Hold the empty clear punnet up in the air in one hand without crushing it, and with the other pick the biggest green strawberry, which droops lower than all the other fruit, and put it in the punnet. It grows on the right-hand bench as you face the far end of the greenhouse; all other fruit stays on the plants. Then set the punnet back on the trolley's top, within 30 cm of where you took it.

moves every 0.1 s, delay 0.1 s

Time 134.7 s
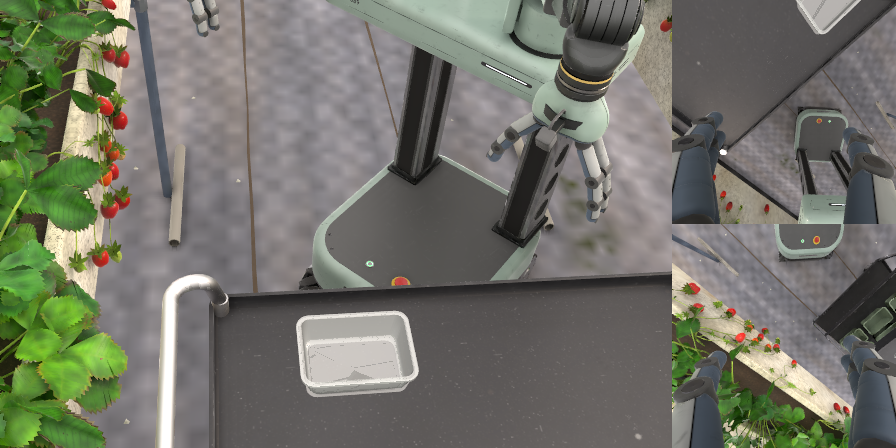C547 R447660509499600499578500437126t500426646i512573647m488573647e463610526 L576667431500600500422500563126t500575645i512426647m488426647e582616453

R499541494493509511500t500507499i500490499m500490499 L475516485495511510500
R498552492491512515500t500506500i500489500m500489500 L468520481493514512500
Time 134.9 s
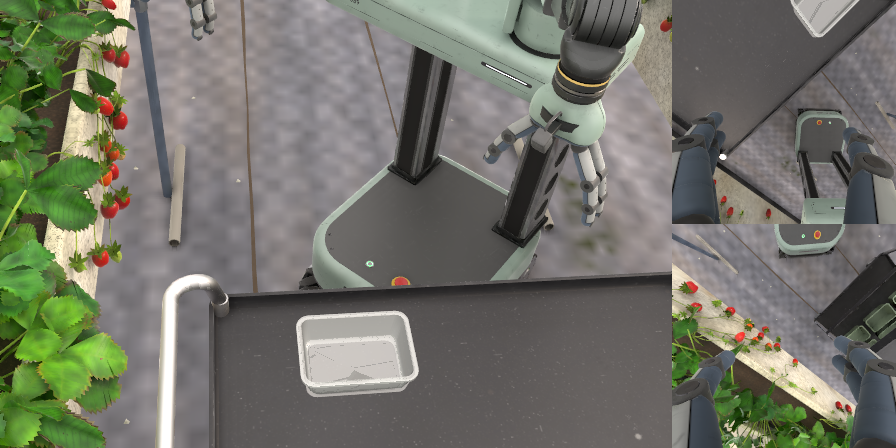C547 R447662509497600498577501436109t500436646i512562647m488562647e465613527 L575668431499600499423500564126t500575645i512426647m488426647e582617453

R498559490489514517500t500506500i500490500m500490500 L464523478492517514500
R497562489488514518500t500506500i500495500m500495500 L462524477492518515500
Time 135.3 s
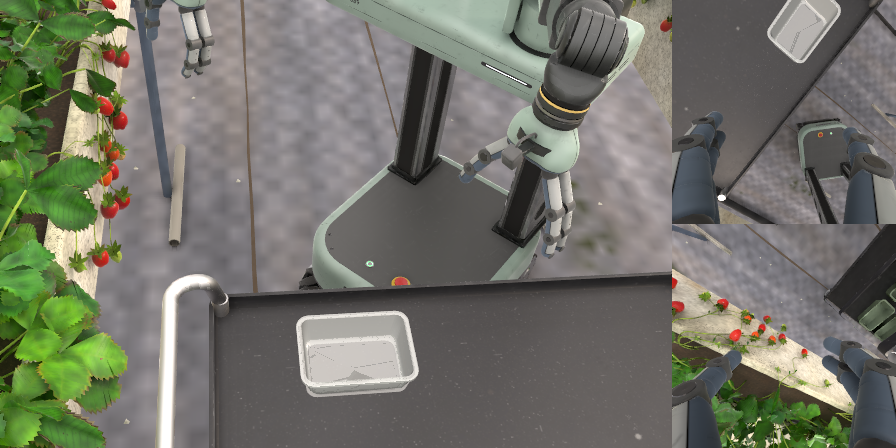C547 R446678506482598490568505427090t500444646i512551647m488551647e474629530 L565674425486599494434495575126t500575645i512426647m488426647e580624450

R496561486488515518500t500510501i500488500m500488500 L460526476491518516500
R495560485488515519500t500503500i500499500m500499500 L460526476491519516500
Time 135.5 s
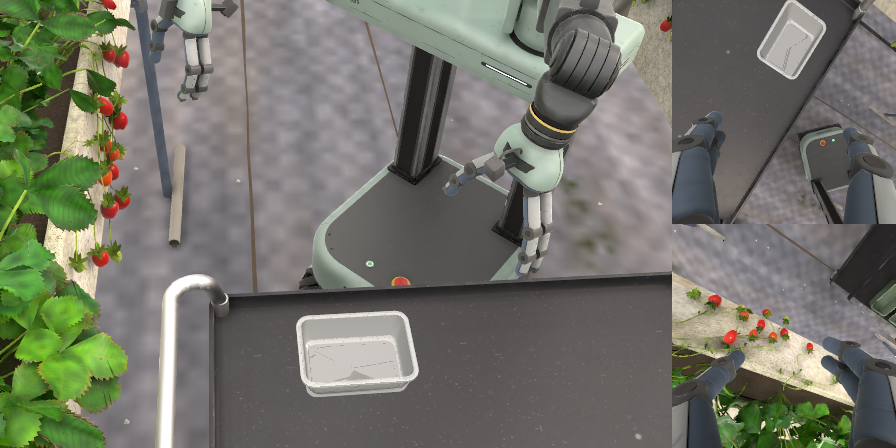C547 R445690503469594485560507420085t500447646i512549647m488549647e479639531 L558679420475596491444493583126t500575645i512426647m488426647e579628448

R494559484488514519500t500510499i500495500m500495500 L460526476491519516500
R493559483488515519500t500498499i500506500m500506500 L461526476491519516500
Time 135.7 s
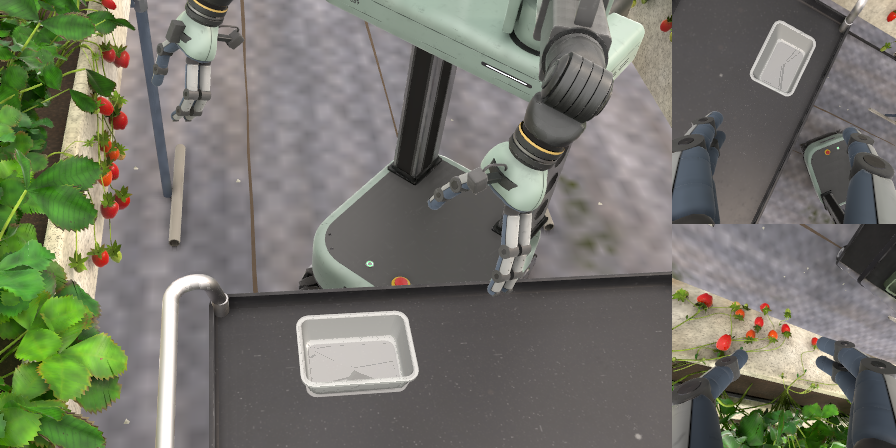C547 R444697501462591483554507416076t500451647i512544647m488544647e483649531 L553682417468594490451493587126t500575645i512426647m488426647e578633446

R493558483488515518500 L461526475491518516500
R493556482488514518500t500496500 L462526476492518516500
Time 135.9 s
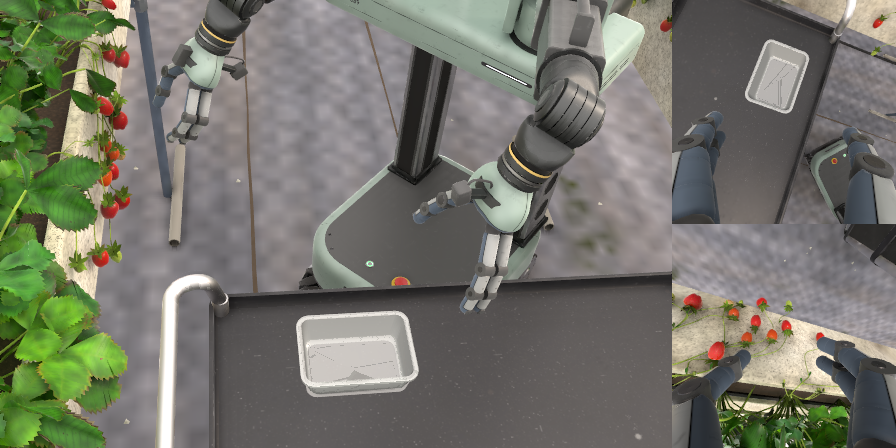C547 R443706499451585481547507412072t500454646i512544647m488544647e488659531 L546686413459591489461494592126t500575645i512426647m488426647e577638442

R493553482489513517500i500502500m500502500 L463525477492517515500
R494545483490511515500 L468522480493515513500
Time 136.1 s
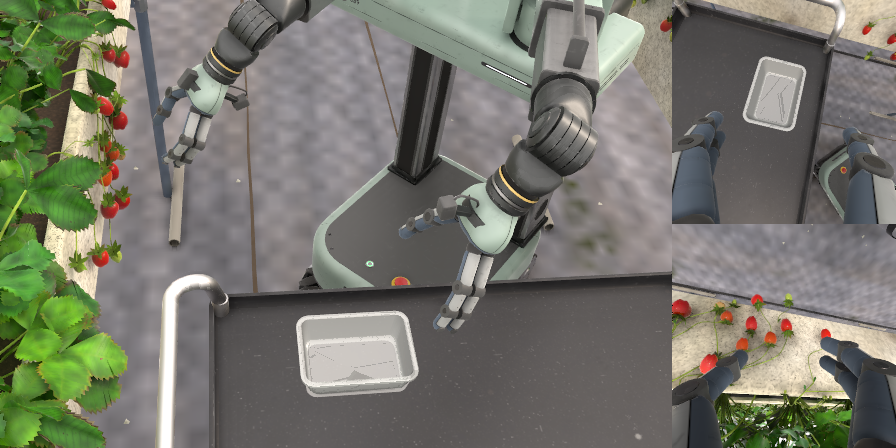C547 R441717496439577480536505407080t500451646i512548647m488548647e491670529 L539691408449585490473496596126t500575645i512426647m488426647e576644438

R494536486492509512500 L474517484494511511500
R496524491494506508500 L483511489496508508500
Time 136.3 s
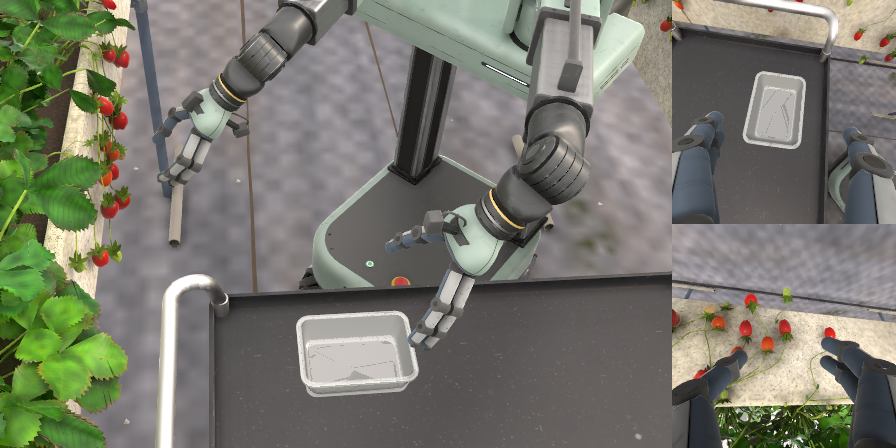C547 R440723493433572481531503405081t500450646i512549647m488549647e494679526 L534694405443582491480497598126t500575645i512426647m488426647e575649434

hold
L496501498499502502500
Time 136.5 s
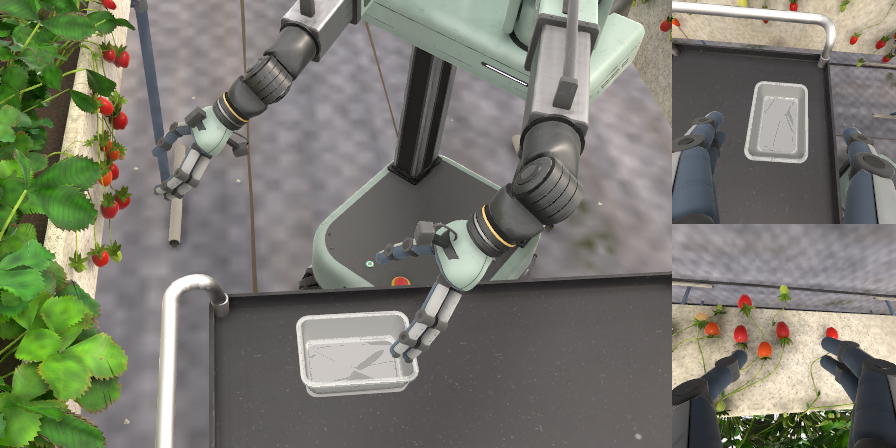C547 R439730491427566481526501403081t500450646i512549647m488549647e495685524 L529698403438578493488499599126t500575645i512426647m488426647e574653431

hold
hold
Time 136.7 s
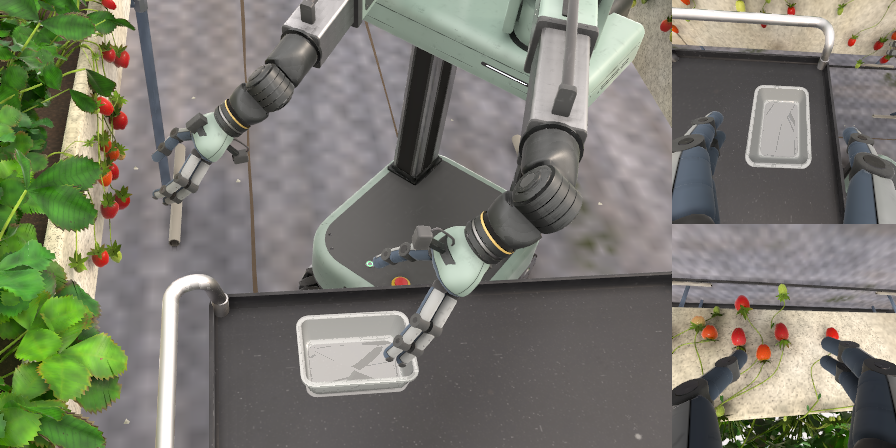C547 R439731490426565481525500403081t500450646i512549647m488549647e495687524 L529698402436577493489500599126t500575645i512426647m488426647e574654430

hold
hold
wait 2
